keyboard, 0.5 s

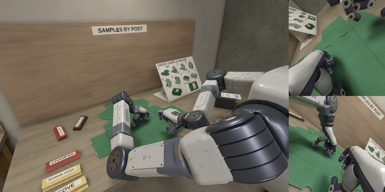R 78 452 600, -27 87 42, -46 -50 73, 28, tips 16 17 107, 16 77 108, 6 44 74, -10 41 66, -21 39 59. L -41 509 691, -1 100 2, -77 1 -64, 29, tips 16 -16 107, 16 -78 108, 6 -44 74, -10 -40 66, -21 -39 59. Base. Camera 508, -2 43 90, 100 5 0

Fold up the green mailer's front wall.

R> a28 f28 s56 k15 q3 l10 L> z6 thumb -1 1 0 index 0 1 0
